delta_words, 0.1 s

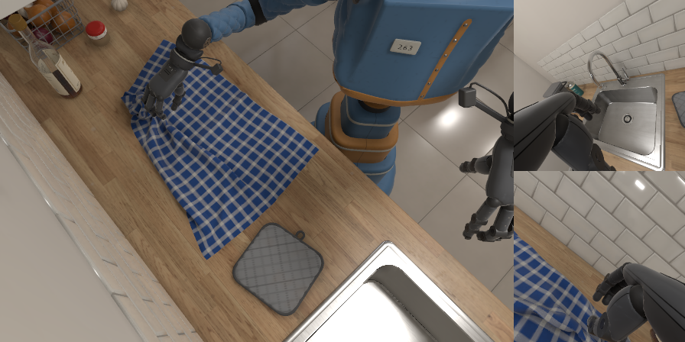R -242 876 542, -16 98 -14, -73 -21 -65, 26, tips 18 29 122, 26 69 124, 6 75 124, -15 76 121. L 365 604 196, 0 100 0, 6 0 100, 96, tips 17 13 122, 29 -106 123, 6 -107 125, -18 -107 121. Camera 990, 0 92 38, 100 0 0

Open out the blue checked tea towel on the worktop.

R left 25 away 48 tipnear 2 cw 2 tipleft 3 open 14t499489502i500506501m500501500r500501500 L right 0
